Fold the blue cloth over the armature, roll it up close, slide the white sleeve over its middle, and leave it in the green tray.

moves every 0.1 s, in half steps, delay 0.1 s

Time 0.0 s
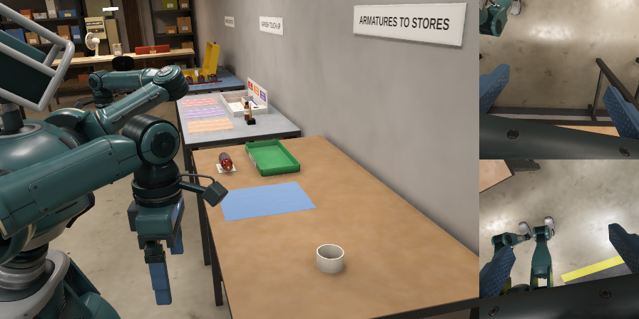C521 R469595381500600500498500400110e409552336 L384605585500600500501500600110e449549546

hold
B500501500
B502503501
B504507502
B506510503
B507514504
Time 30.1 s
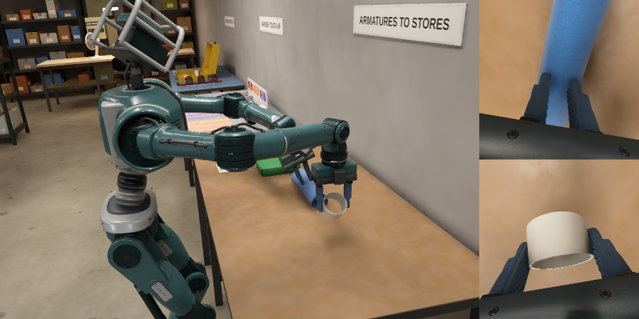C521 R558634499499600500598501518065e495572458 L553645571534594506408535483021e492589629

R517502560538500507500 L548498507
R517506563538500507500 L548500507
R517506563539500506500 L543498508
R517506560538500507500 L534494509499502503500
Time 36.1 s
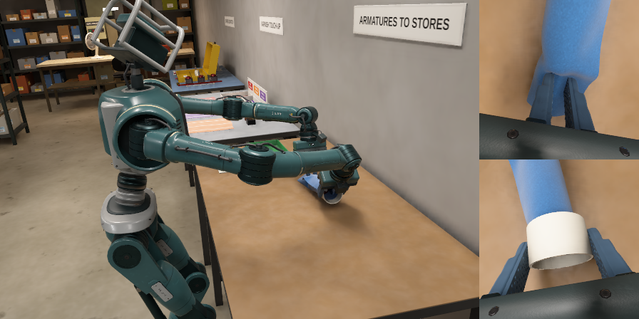C521 R566648548491580560599500515065e507590479 L559648590504598480401501484014e491593635

hold
R502500499500500500500
hold
hold
R500502504
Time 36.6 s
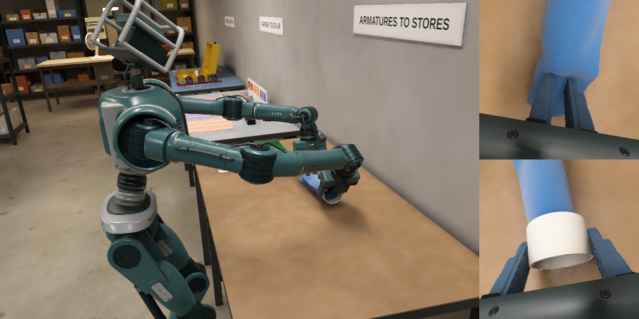C521 R566648548491580560599500516065e507590480 L559648590504598480401501484014e491593635

R498502508
R495504515
R496504519503500501500
R495504522
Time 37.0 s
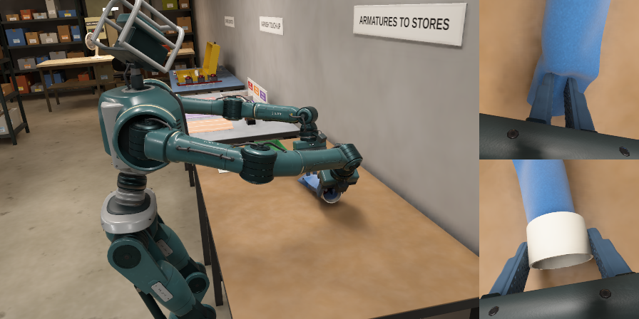C521 R566649550490580560599500516065e507590480 L559648590504598480401500484014e491593635

R494504523503500501500
R494506528503500501500
R493508530506500501500
R494508532510500501500
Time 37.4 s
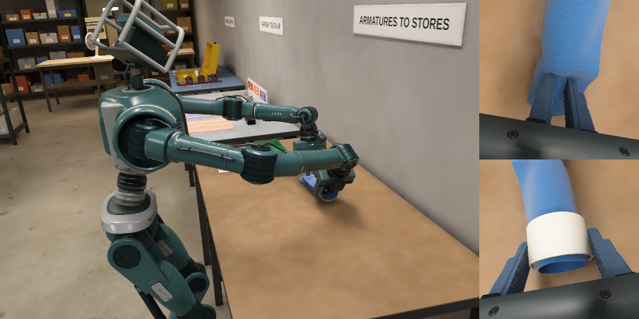C521 R564650556490578562599500516065e508592483 L559648590504598480401501484014e491593635

R496506534513500501492
R496506534514500503500
R496506534514500503500
R494506532511500502504
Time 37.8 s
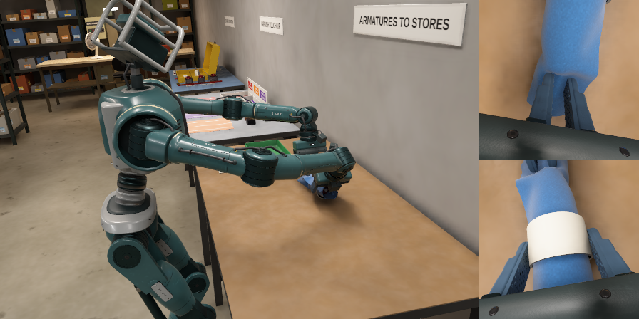C521 R563651562489573568599500516064e508595485 L559648590504598480401501484014e491593635

R493504530508500502500
R495502529507500500500
R497502528
R496502524
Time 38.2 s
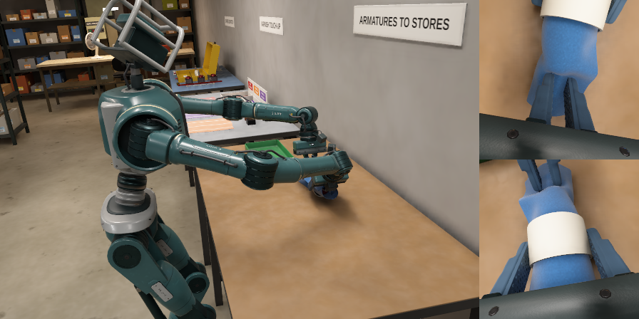C521 R562652569488568573599500516063e508598487 L559648590504598480401501484014e491593635

R497502521
R497502521
R497502521
hold
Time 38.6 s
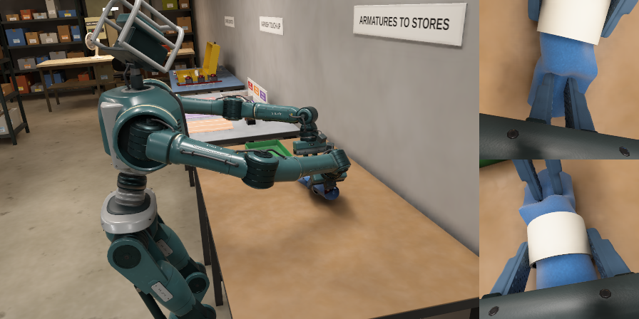C521 R561651572489568572599500516063e508597489 L559648590504598480401501484014e491593635

hold
hold
hold
R500506512503500501500
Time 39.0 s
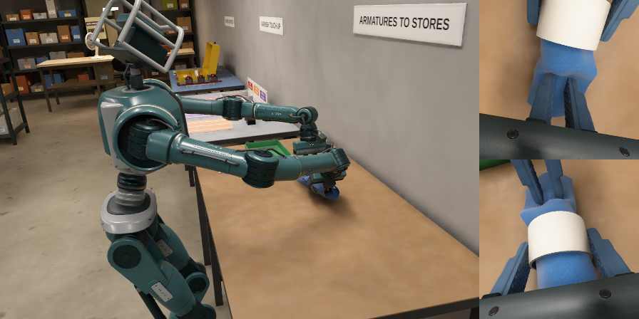C521 R561651573488568572599500516063e508597490 L559648590504598480401501484014e491593635

R500506512503500501492
L501504497
L500500496
R499506510503500501504 L500488493
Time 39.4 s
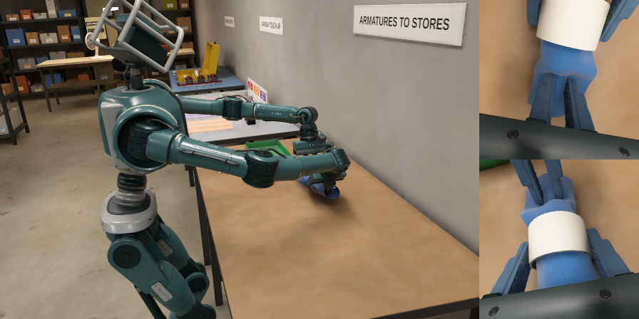C521 R561651573488568573599500516062e508597490 L559648590504598480401500484014e491593635

L500474493
L495456503
R499504510 L486442516501500502506
R499496510 L470436531506500501500
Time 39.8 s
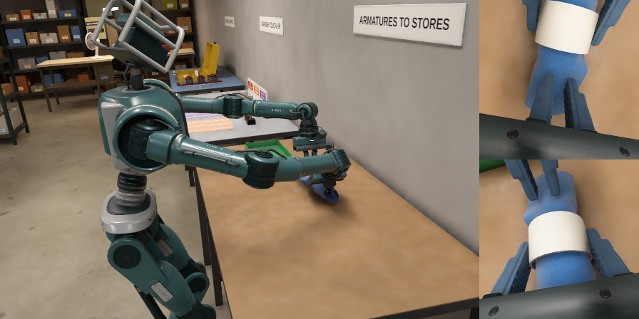C521 R561651573488567573599500516062e508598490 L558642589504598480401500484014e491591636

R498484511 L453440545508500502512
R496460512 L437444554511498502500e477484572
R495436515 L430448557511498502504
R490428525 L422456557511498502500
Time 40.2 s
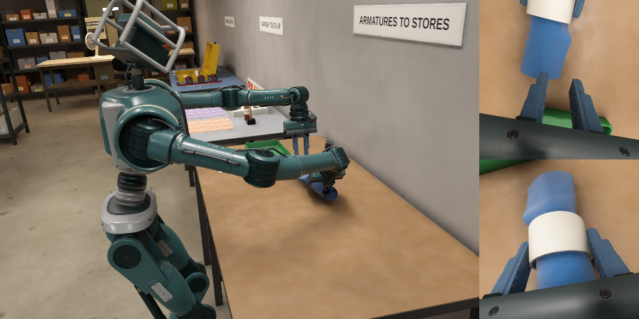C521 R560649575487568573599501516062e509596490 L549629597503599485401500483026e488586649

R478434543502500499500 L419466559511500502500
R468448565 L415480560511500502500
R462464581 L409492558509500503500
R457484589 L408500557509500503500
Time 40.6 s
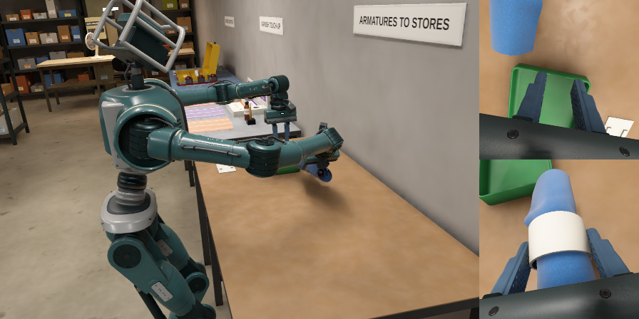C521 R556636586488568573599500516062e511589493 L529622611502600494402501483030e476583668

R457490592 L408502557508500502500
R457494592 L405500556507500503500
R455494593 L405500556508500505500
R455494593500498500500 L408500557509500503500
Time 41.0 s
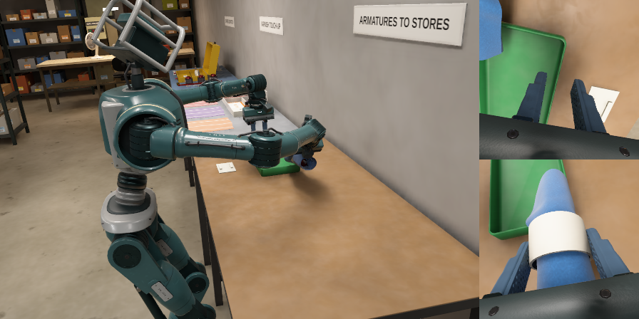C521 R547635604488567573599500516062e512588502 L512622622501600499402501483030e466583679

R457494592 L408502557509500503500
R455494593 L409502554508500502500
R456494590 L417500549507500503500
R457496592 L436500537505500504500
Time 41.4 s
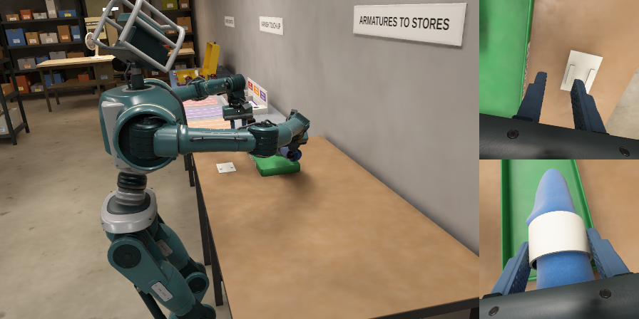C521 R537635625487568572598500517062e511587518 L492622633500600506402501483030e450583690

R459498588 L459500524504500502500
R463514579500500500500 L480500513
R469528563
R481540541497500499500 L499500498
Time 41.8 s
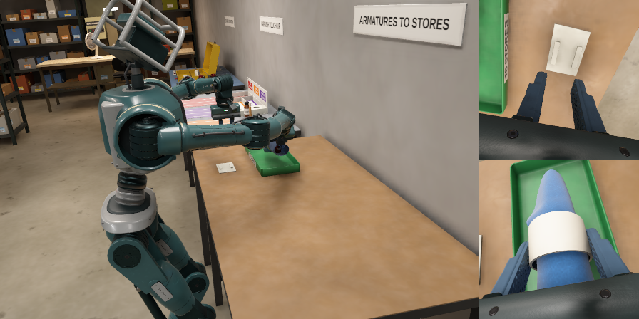C521 R528638647487568572598500518062e505589540 L482622640499600508402500483030e440582694

R491546520494500499500
R499544506494500499500
R499534498496500498500
R500520496497500499500
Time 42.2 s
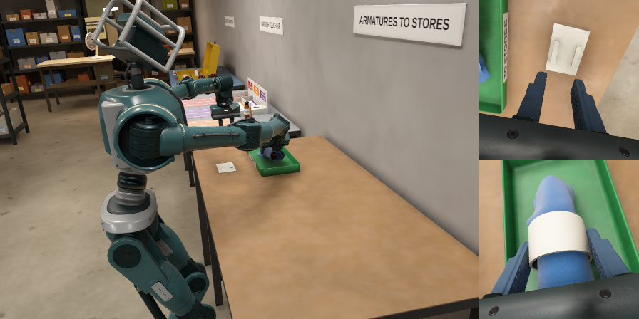C521 R526647651487571570598500518062e501593546 L482622639498600508402500483030e440582694

R499506498
R499504498
R499504498497500499500
hold
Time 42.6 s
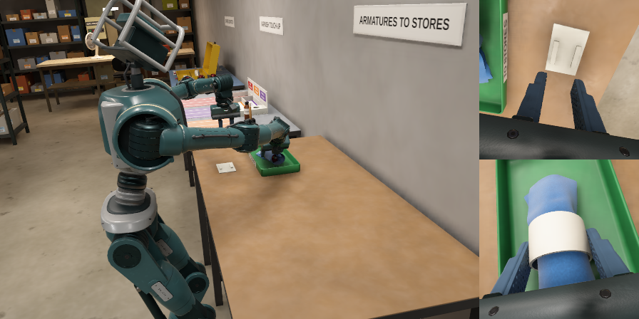C521 R526649651488571569598500517062e500594547 L482622639498600508402500483030e440582694

hold
hold
R500510500498500501530
hold
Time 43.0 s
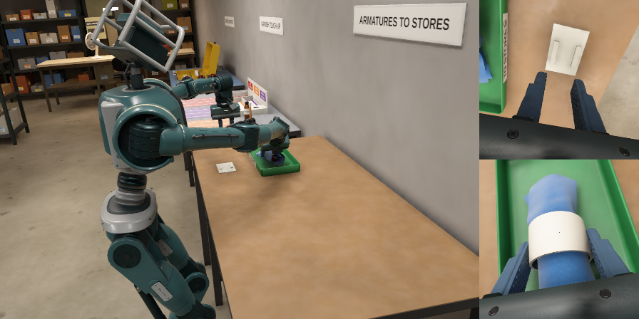C521 R526649651488571569598500517062e500594547 L482622639498600508402500483030e440582694

hold
hold
hold
hold
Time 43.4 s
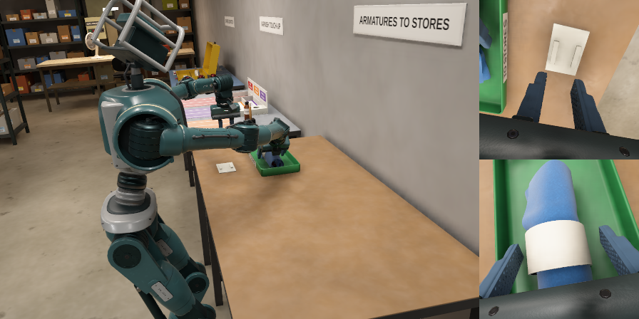C521 R526651651488572569598500517092e499595548 L482622639498600508402500483030e440582694

R499498498
R499492498
R501484494
R503474491
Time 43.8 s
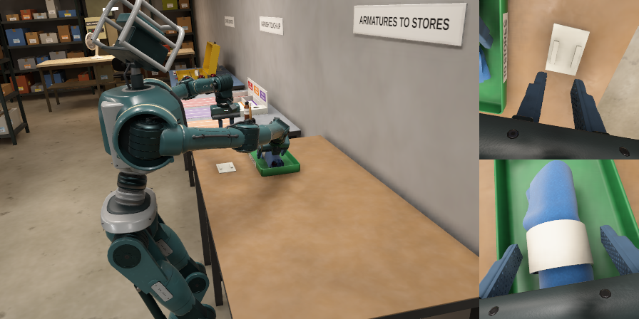C521 R525649651488572568598500517092e500593546 L482622639498600508402500483030e440582694

R503462486499500498500
R503448482496500498500
R504436476492500498500
R505428471484498498500
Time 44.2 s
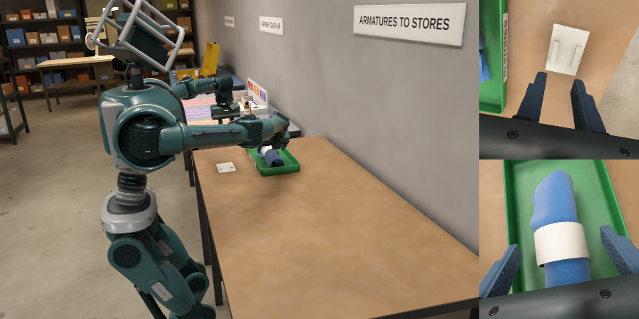C521 R526640647489573567599500517092e505585541 L482622639498600508402500483030e440582694

R504428466482498497500
R504432466482500497500
R505444471482500497500
R503458479486500497500
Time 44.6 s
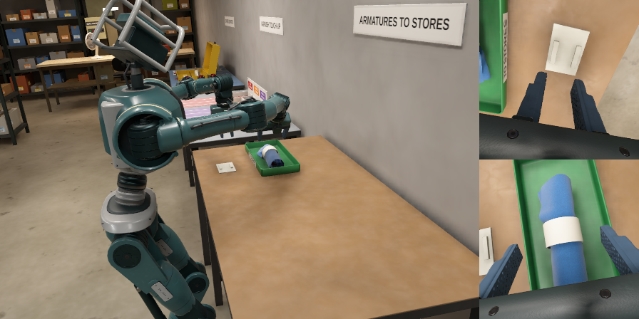C521 R527627641490581558598500517092e506574539 L482622639498600508402500483030e440582694

R501472487492500498500
R500488493
R502496499
hold
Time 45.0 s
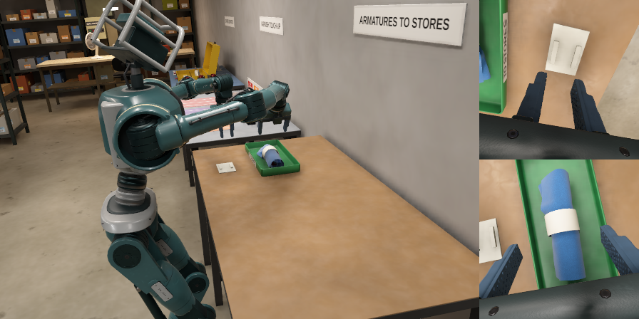C521 R528620638491585552598500517092e505569539 L482622639498600508402500483030e440582694

hold
hold
hold
hold
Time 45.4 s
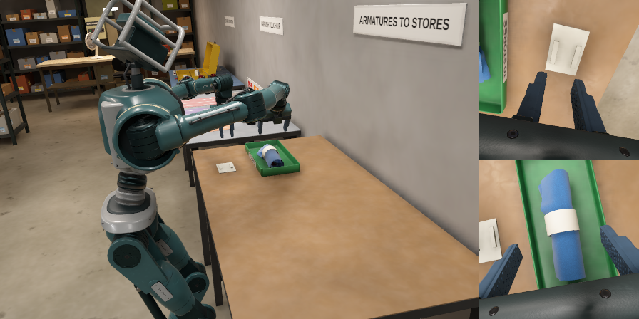C521 R528620638491585552598500517092e505569539 L482622639498600508402500483030e440582694

hold
hold
hold
hold
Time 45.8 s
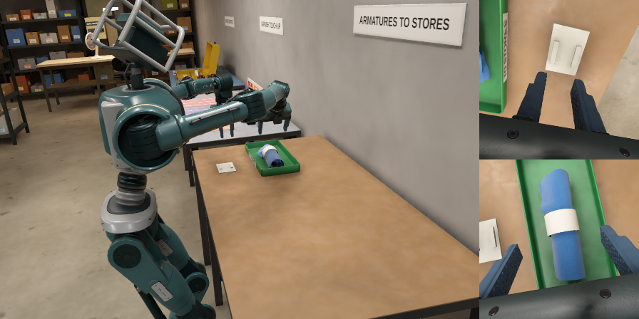C521 R528620638491585552598500517092e505569539 L482622639498600508402500483030e440582694

done
